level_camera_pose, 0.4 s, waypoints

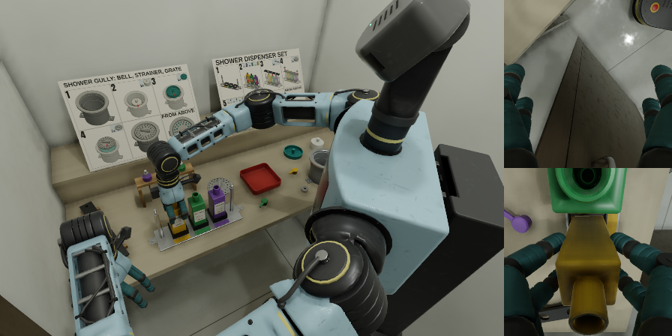R -198 677 540, 0 100 0, 49 0 -87, 38, tips 19 -27 131, 19 27 131, -19 27 131, -19 -27 130. L -269 650 287, 0 100 0, 98 0 -20, 112, tips 19 66 131, 19 -66 131, -19 -66 131, -19 66 131. Base. Camera 778, 4 66 75, 100 -6 0
R450669385500600500549500413038t500500500i500500500m500500500r500500500 L433662322500600500598500480112t500500500i500500500m500500500r500500500 B500500500

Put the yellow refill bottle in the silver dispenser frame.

R450673385500600500549500413023t500515496i500475492m500474491r500524492
